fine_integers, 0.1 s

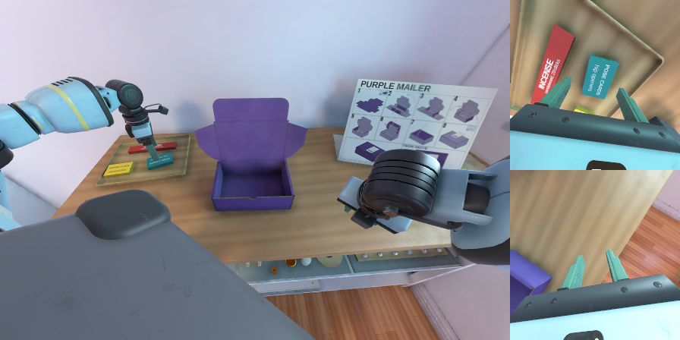R 508 -44 107, 40 -6 -91, -15 -99 0, 40. L 394 644 65, -1 0 -100, -47 -89 0, 84. Base. Head 34 46. Camera 193 45 475, 57 39 -72, 56 -83 0
50753,-4423,10728,30369,-2218,6435,4034,39352,64417,6468,-30481,7522,103,8423,0,0,0,5996,8006

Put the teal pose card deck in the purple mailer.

50755,-4416,10720,30368,-2219,6433,4034,39360,64242,5890,-30450,7641,88,8423,10,-21,1,5980,8002
